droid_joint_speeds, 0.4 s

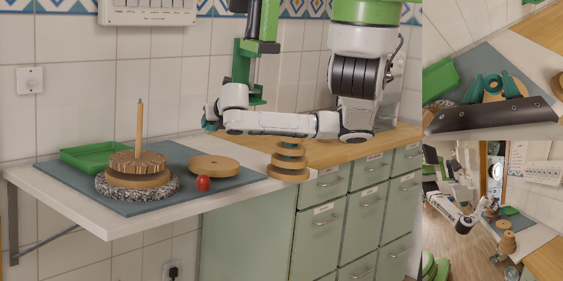R joints 44 62 -104 118 1 -83 -96, 916 92 180, 85 -6 -52, -7 -100 -1, 41. Torso joints 514. Base. Camera -682 730 586, 90 -36 -26, -35 -93 7

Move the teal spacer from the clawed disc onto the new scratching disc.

[0.10, -0.19, -0.24, -0.32, -0.29, 0.27, 0.15, 0.67, 0.000, 0.000, 0.000, 0.000]
